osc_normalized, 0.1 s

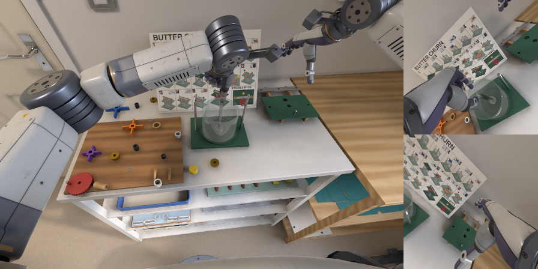R 602 -348 232, 0 0 -100, 99 12 0, 96, tips 15 -33 110, 21 126 111, 4 126 112, -12 126 109, -30 122 88. L 561 -118 186, 0 -1 -100, -99 11 0, 12, tips 15 -27 124, 15 -66 126, 7 -44 74, -10 -40 66, -21 -39 60. Base. Head -6 51. Camera 126 -8 531, 63 -7 -77, -11 -99 0

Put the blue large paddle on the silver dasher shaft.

[0.000, 0.000, 0.000, 0.000, 0.000, 0.000, -1.00, 0.000, 0.000, 0.000, 0.000, 0.000, 0.000, 0.000, 0.000, 0.000, 0.000, 0.000, 0.000, 0.000, 0.000, 0.000, -0.004, 0.001, 0.002, 0.000, 0.000, 0.000, 0.75, 0.000, 0.000, 0.000, 0.000, 0.000, 0.000, 0.000, 0.000, 0.000, 0.000, 0.000, 0.000, 0.000, 0.000, 0.000, 0.000, 0.000, 0.000, 0.000, 0.000]
